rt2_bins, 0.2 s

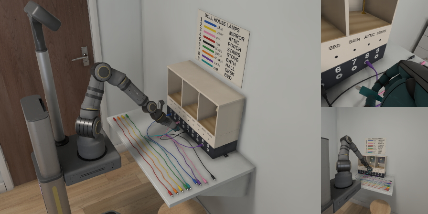R 521 -25 117, 43 33 -84, 41 -90 -14, 2, tips 15 28 90, 15 47 91, 5 38 53. Base. Camera -234 -1272 1189, 40 74 -54, 88 -47 0

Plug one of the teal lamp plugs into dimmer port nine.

0 134 92 126 130 130 110 255 128 128 128 128 128 128 128 128 128 128 128 128
